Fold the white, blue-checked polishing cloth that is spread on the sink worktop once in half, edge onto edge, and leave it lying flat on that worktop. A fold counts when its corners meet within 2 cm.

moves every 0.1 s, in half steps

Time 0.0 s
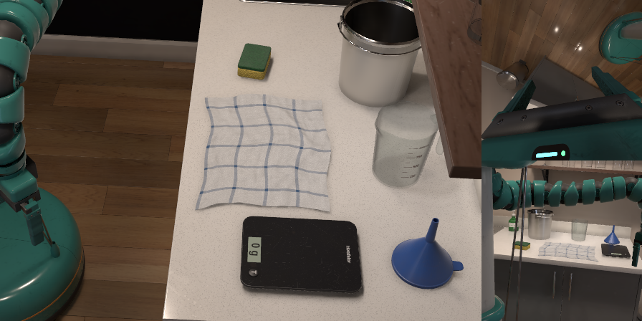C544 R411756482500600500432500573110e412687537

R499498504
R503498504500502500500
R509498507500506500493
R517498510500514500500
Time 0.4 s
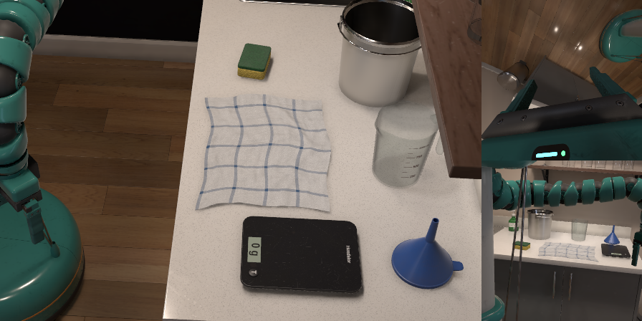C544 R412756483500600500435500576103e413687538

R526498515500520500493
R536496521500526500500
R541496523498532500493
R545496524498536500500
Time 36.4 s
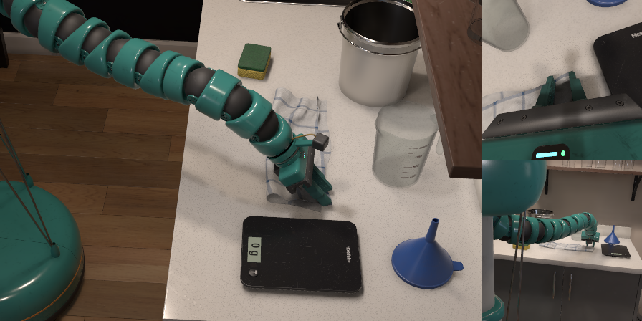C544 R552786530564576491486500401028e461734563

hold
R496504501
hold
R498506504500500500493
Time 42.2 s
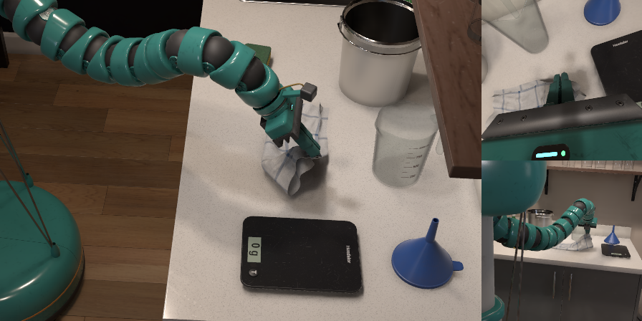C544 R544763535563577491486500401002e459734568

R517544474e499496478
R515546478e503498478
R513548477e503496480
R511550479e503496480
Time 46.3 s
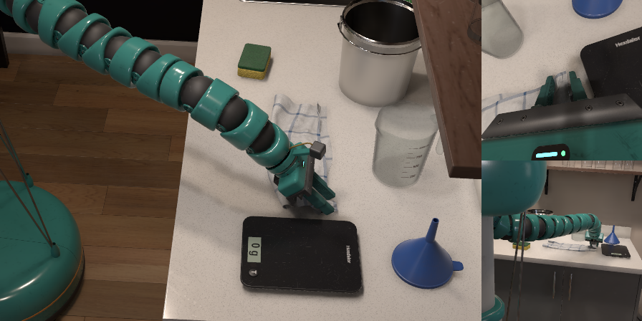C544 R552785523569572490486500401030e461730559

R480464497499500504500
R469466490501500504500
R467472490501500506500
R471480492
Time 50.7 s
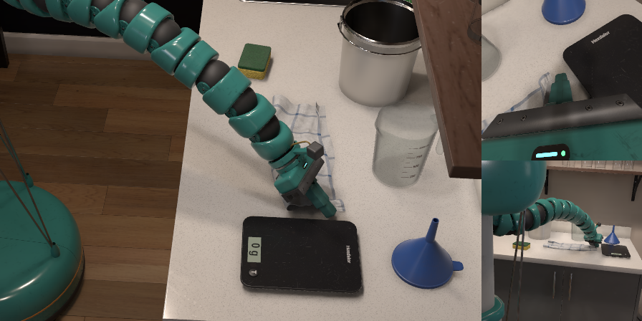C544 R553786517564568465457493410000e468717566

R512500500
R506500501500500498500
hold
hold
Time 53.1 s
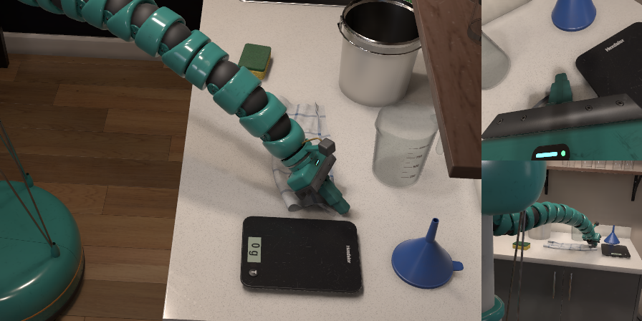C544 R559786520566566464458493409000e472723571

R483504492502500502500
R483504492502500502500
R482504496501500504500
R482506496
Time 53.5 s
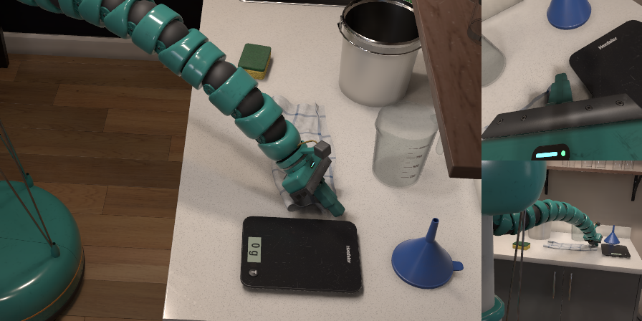C544 R556786518565567465458493409000e471720569

R486506498502500502500
R490506501
hold
hold
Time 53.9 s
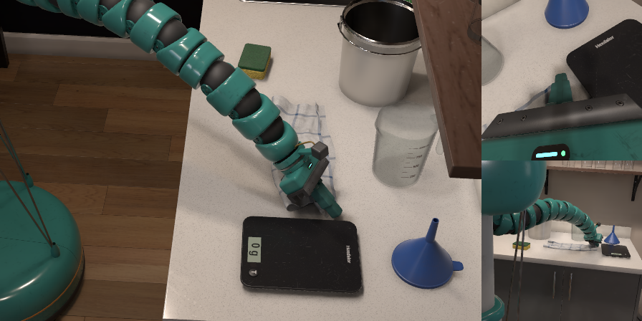C544 R555786517565567465458493410000e470719568

R492504503
R488502502501500504500
R490498503
R494490503502498502500
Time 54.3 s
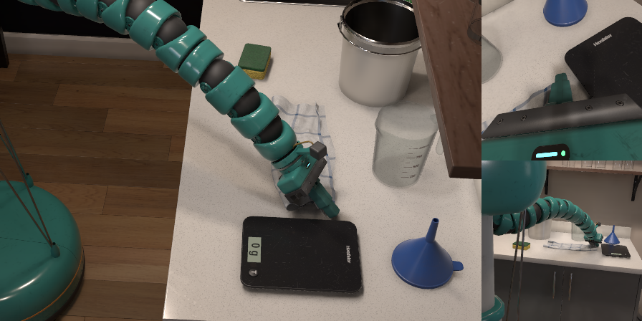C544 R554786517564568465458493410000e470717568

R495482505e503490504
R495474509504496502500e503484504
R495466522506492503500
R493462527505490505500
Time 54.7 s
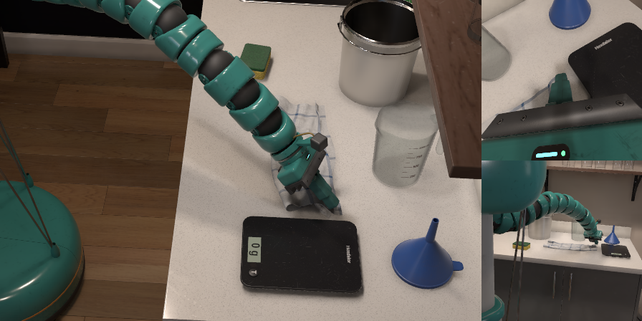C544 R553781520564570469462495408000e470710567

R493460537505490505500
R496464546506492503500
R495474536506494503500e496476503
R495482524504494502500e486494496
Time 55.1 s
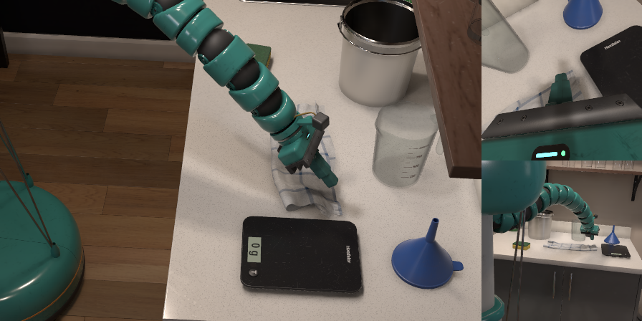C544 R553775527564572475466497406000e470700569

R492496513e491508495
Re497510496
R498498504
hold
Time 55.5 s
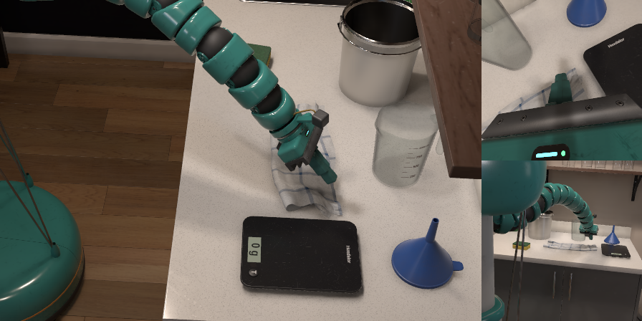C544 R552774529564573476468497405000e469699569

hold
R496498499
R498500498500498498510
R503506494501494496508
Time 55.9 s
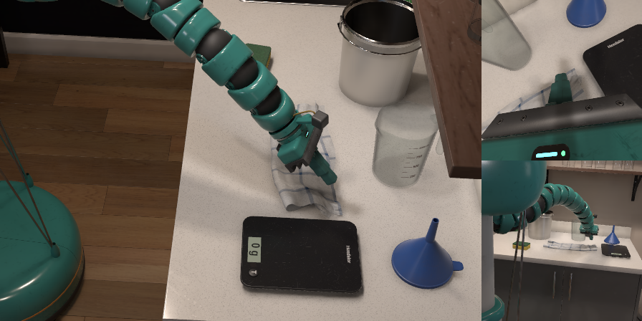C544 R552775529564573477469498405000e468700569

R507514489501488494517
R514522484501482490500e474588454
R517524480500480486512e472610454
R512530481500482486500e476624467
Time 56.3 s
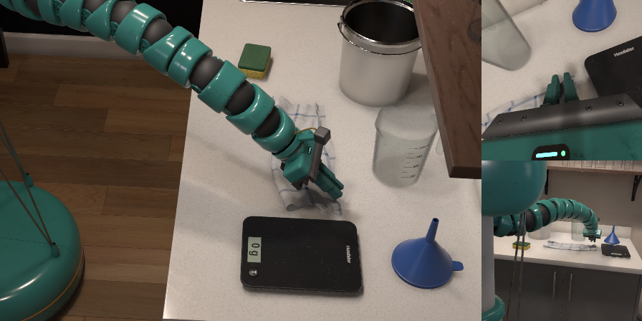C544 R557780525572568486481500402020e464714561

R508530487499488490500e491610489
R500526488499494492500e500580500
R497520496499496494500e507552511
R494514499498498498500e504532515
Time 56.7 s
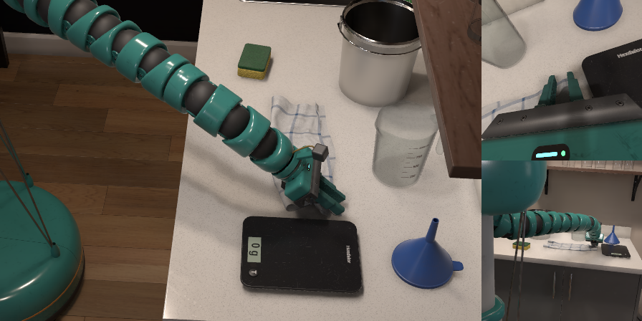C544 R557785522576565489486500401022e463730560

R491512507e505520511
Re501508506
R491502505
R493502505
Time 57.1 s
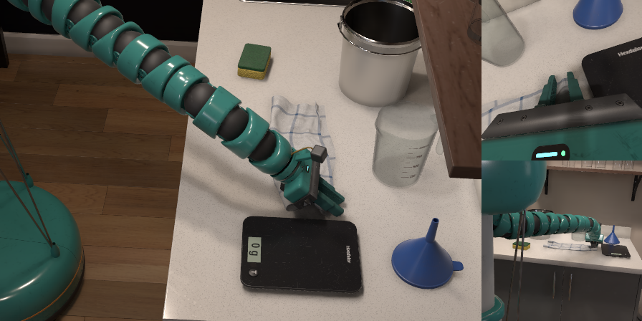C544 R557786522576564489486500401022e464732562

hold
hold
R493504507
R493504507500500500493
R493504509
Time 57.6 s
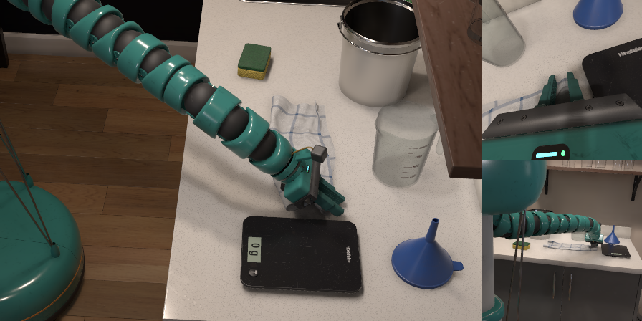C544 R557786522576564489486500401022e464732562

R495506511502500500490
R496506514
R495506511502500502496
R496506514
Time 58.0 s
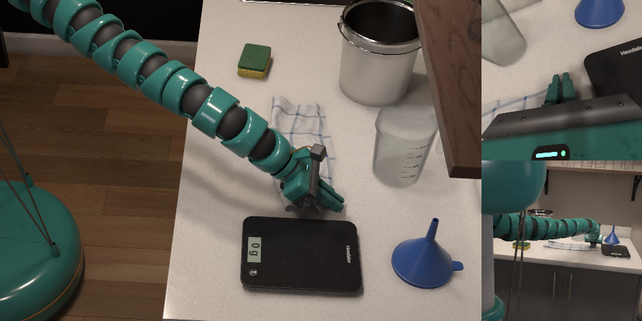C544 R557786523576564489486500401007e463737564

R496506514500500502495
R498504514
R499504510502500500500
hold
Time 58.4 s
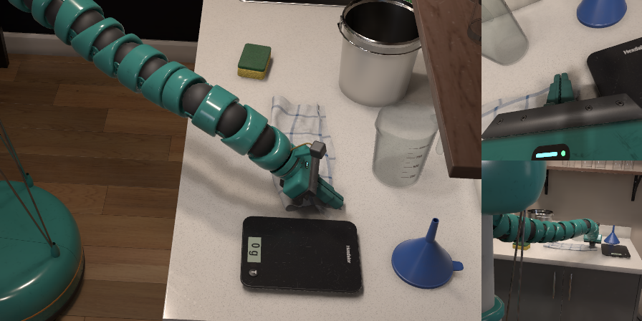C544 R557786525576564489486499401002e463741565

hold
hold
R496492503
R491484505
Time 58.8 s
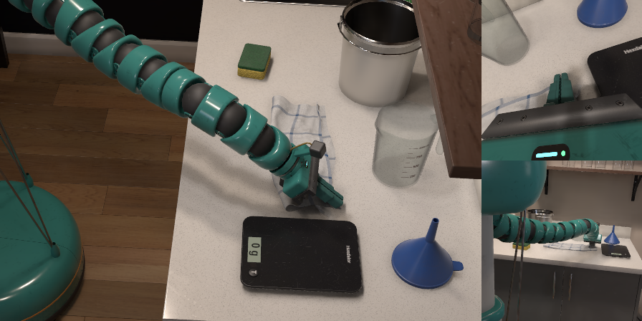C544 R557785525576564489486500401002e463741565

R487468504502500502500
R485460506
R487460506500500502500
R487472504500500502500
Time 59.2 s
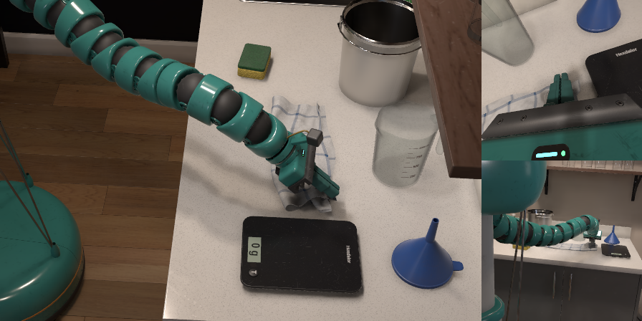C544 R554780526575565489486500401002e461742567

hold
hold
R498498500
hold
hold
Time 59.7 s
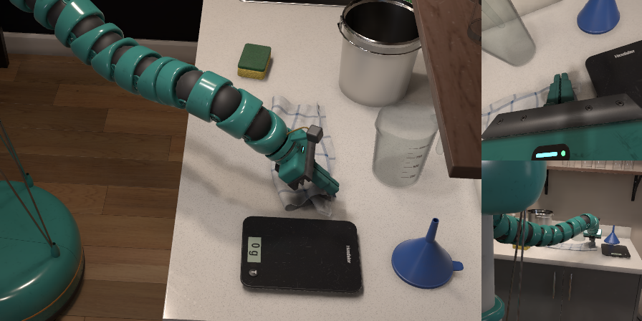C544 R554778526575566489486500401002e461741567

R488490502
R477482507500500502500
R465472510501502504500
R454466514501502504500
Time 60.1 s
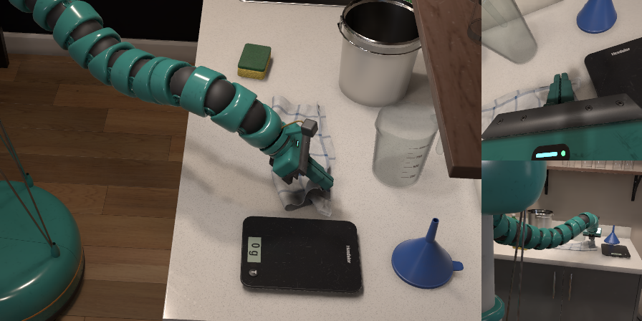C544 R551775527574566489486499401002e458743567

R447460520501502504500
R443464523503504506500
R440470527503504508500
R438474530501504506500
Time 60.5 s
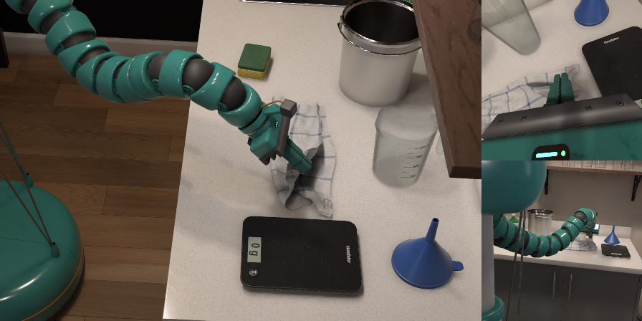C544 R538767532570570487482500402002e450746568

R435484532501504506500
R435494532503504506500
R440500531503504506500
R442510529503504506500
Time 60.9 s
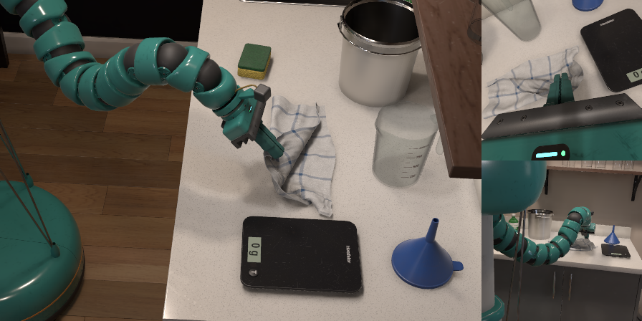C544 R526766538567572485479500402002e440751568

R455508523
R468506516502500502500
R483504508
hold
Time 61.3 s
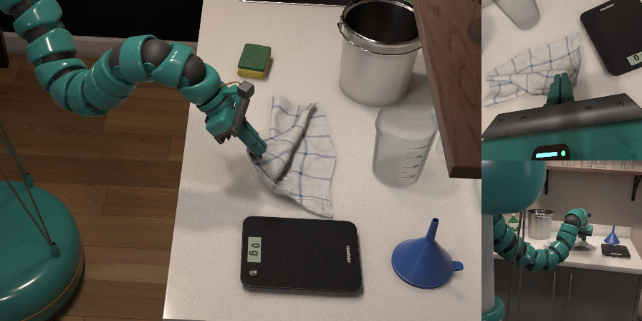C544 R518767542565574485478500403002e435754568

hold
hold
hold
R507492495
R518486488
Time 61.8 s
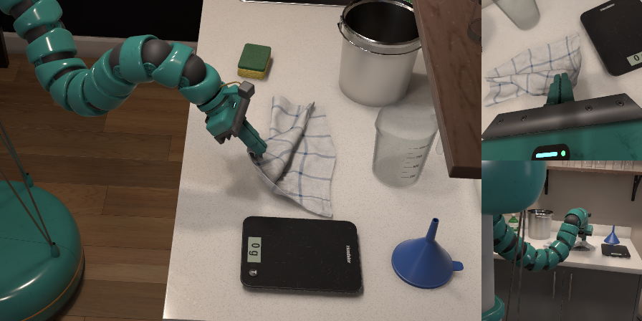C544 R518767541565574485478500402002e436753568

R533482482498498498500
R543482475499496496500
R552482470499496494500
R556490469499496494500
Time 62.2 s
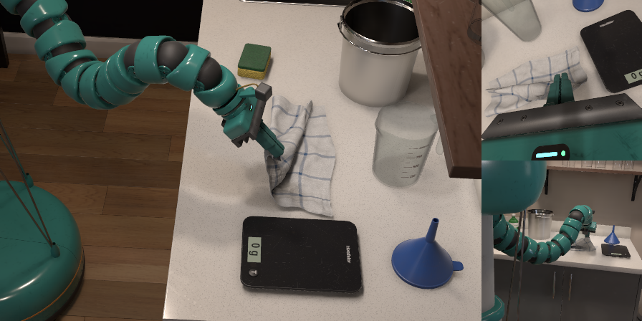C544 R528764536567573487481501402002e443747566

R558504469497496492500
R558512471497494492500
R552528472
R545536476499498496500
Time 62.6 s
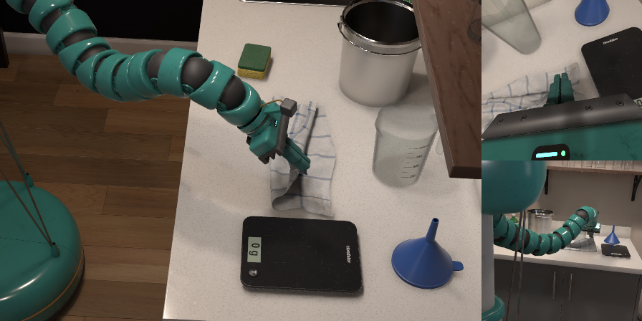C544 R539766530570570490484501401002e452743566

R539542479497498496500
R533544482
R524534487498500498500
R515522490
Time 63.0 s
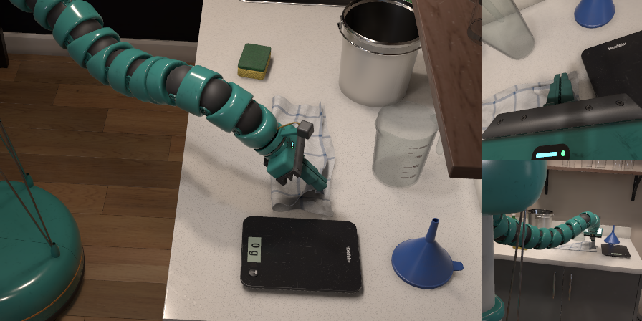C544 R548775526572569490486500401002e458742566

R505512495
hold
hold
hold
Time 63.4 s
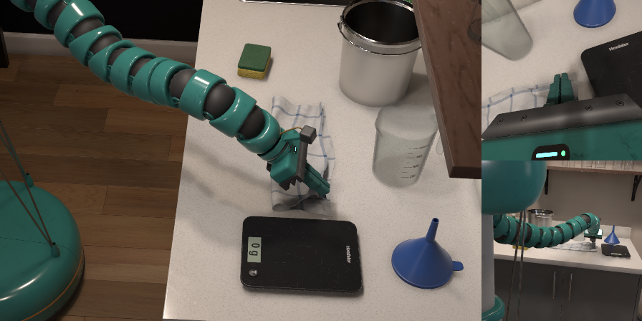C544 R549778525572569489486500401002e459742566

R500506498500500498500
R505514495
R509524495
R511530495498500498500
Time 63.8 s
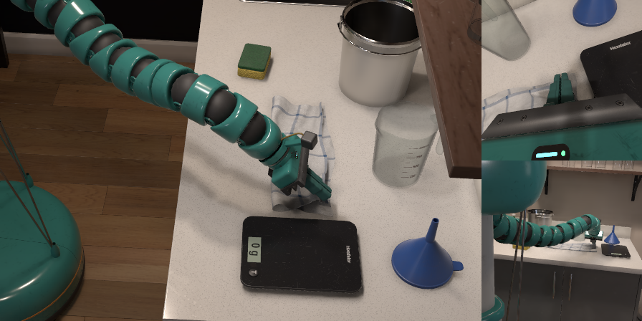C544 R551781524572568490486500401002e460741566

R510526497
R506518499500500498510
R500510498500500498508
R496502498500500500514
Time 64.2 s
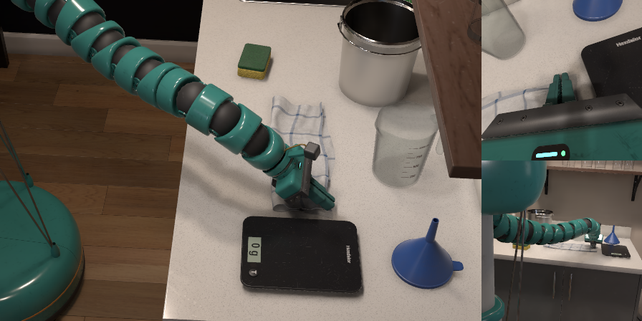C544 R553786523574567490486500401012e461742565

R496500499500500500500
R497500496500500500511
R497500494
R497500494
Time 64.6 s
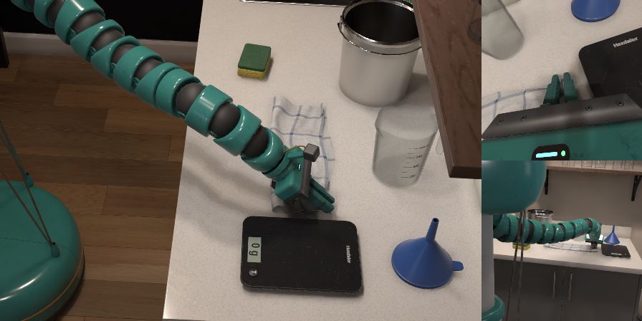C544 R552786522574567489486500401010e461740564

R497500496
R495500495
hold
R498498498
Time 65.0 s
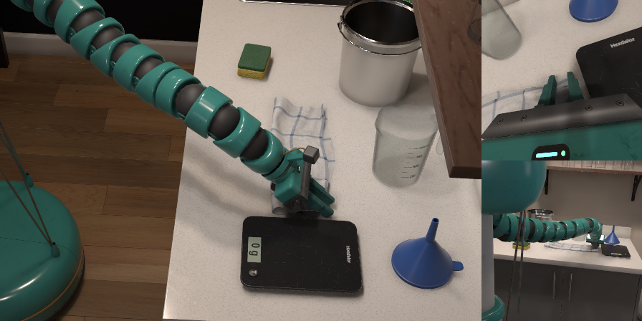C544 R552786521574567490486500401022e461739563

R498492500
R498484500
R498476504e500494498
R495472509500500502497e500496500
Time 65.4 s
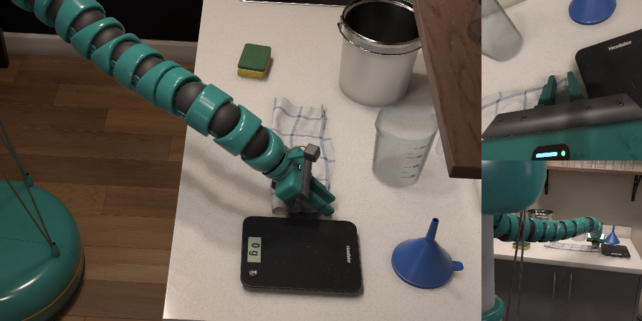C544 R552784521573567490486500401023e461738563

R492468517
R493460525501500504500
R492466535501500508500
R493466537501500506500
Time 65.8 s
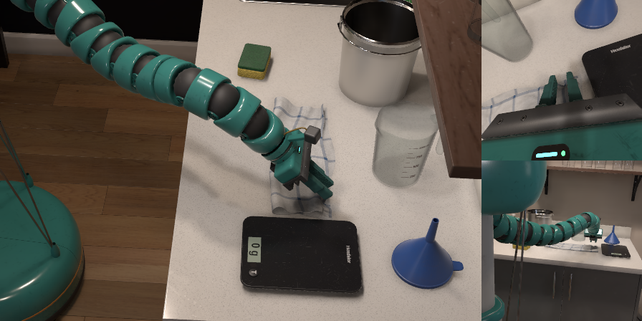C544 R551777526571570490486500401020e461739567

R494478533501500504500
R495484524501500504500
R496494514
hold
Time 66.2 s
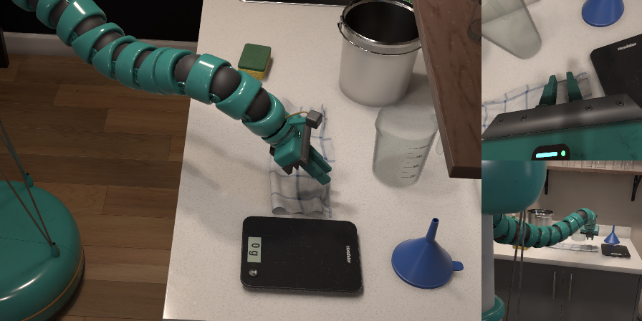C544 R550774531569572490486500401020e461739569

hold
hold
hold
R497496512
R496494528500498502500
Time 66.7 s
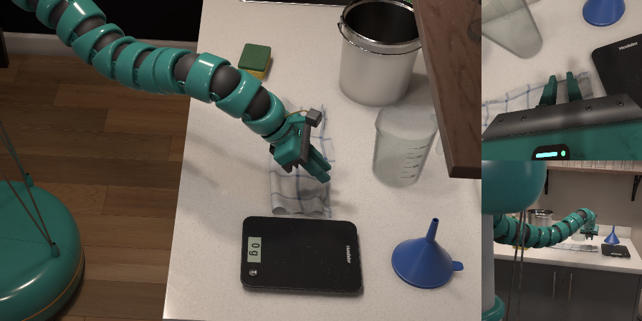C544 R550774533568572490486500401020e461740570

R496490546499498506500
R496488562501496508500
R498486580503496510500
R498486595502496512500
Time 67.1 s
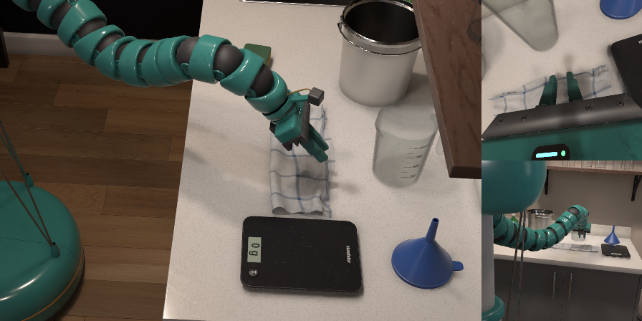C544 R549772547564577492488500401020e462741576

R497492604502496516500
R498498609503496521500
R498506609503498521500
R498512609503498521500
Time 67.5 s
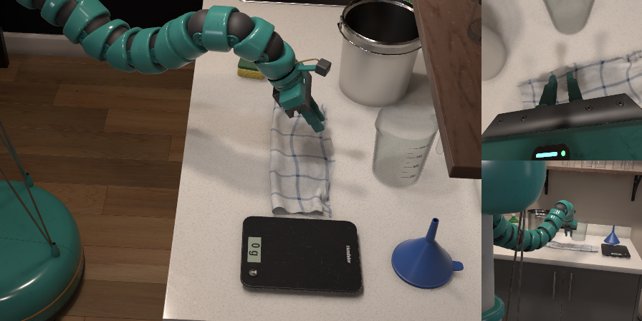C544 R549772569553584494490500400020e466741589

R496522608503496521500
R497528602502496518500
R499536585502498516500
R502542563502498512500
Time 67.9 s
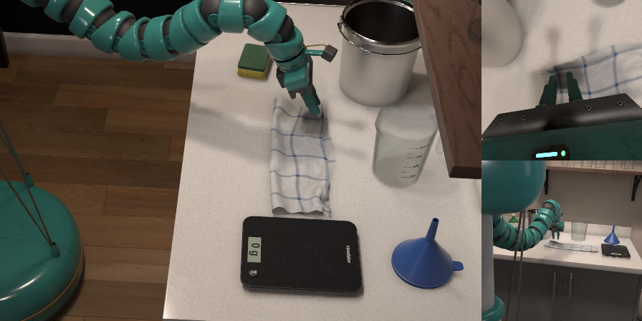C544 R549778588543590496492500400020e472742602

R505540537501498506500
R510534517
R513518508
R518506504
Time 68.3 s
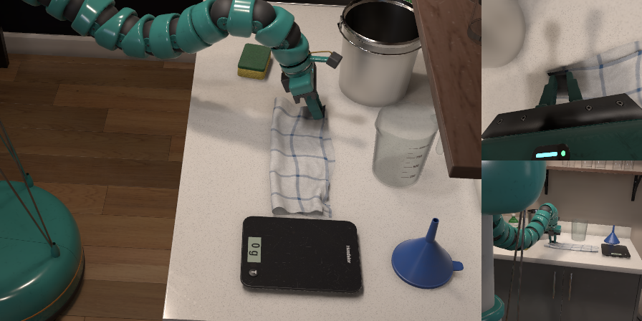C544 R551786593540591497493500400020e474745607

R518500504
R515502506
R514504504
R512504503
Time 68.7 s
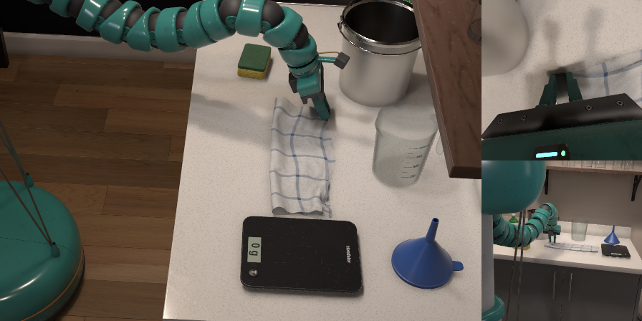C544 R556787594541591497493500400020e477742609

R508502503
R504502502500500500500
hold
R500502502
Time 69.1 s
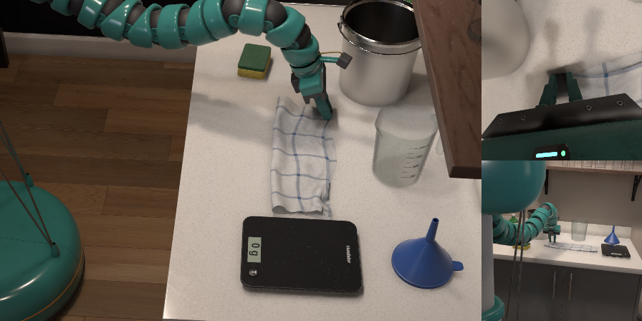C544 R557787594541591497493500400020e478741609

hold
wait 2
R504494501
R508484499500500500505
R508466497498500498500
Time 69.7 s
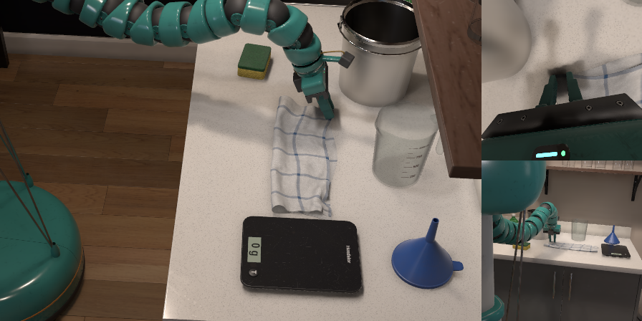C544 R558786594541591497493500400020e479739610

R501450496499500496514
R487436492499500494500
R475430489499500490516
R466430484500500488500
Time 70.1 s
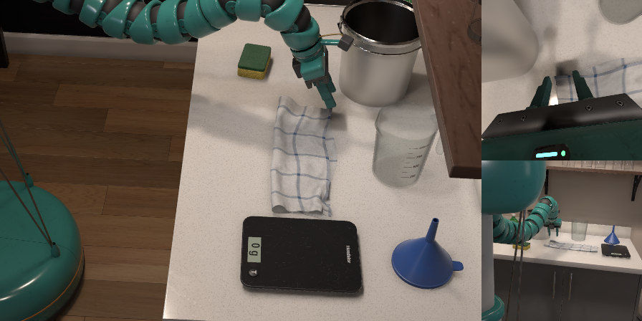C544 R557775593544590496493499400042e477736608

R460436481500500488506
R462444481500500488500
R464458483501500490500
R471468488501500494500
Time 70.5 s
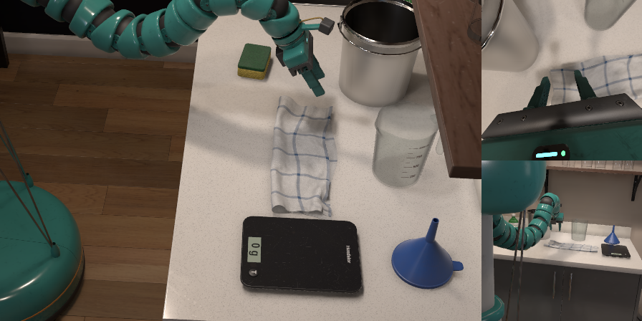C544 R549763589553585496493500400048e470738601

R479476491501500496500
Re502504502
R494494497500500498503
hold
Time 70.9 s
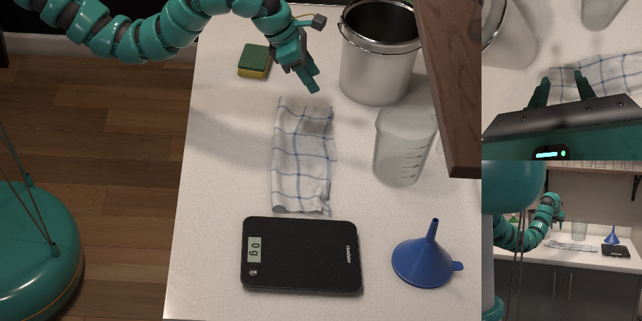C544 R547760588554584496493500400048e469739601

hold
hold
R498498500
hold
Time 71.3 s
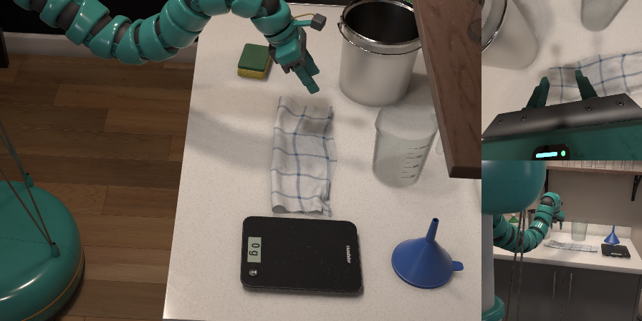C544 R546760588554584496493500400051e469739601

hold
R498496500
hold
hold
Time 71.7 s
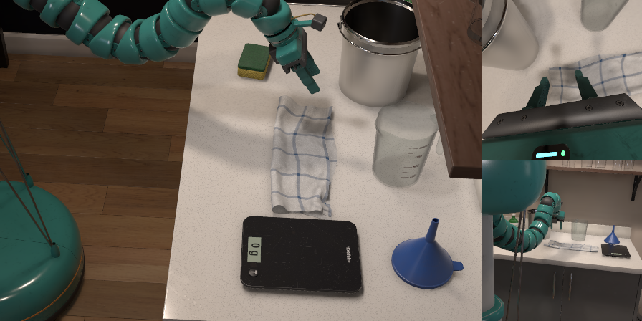C544 R547760588554584496493500400051e469739601

hold
hold
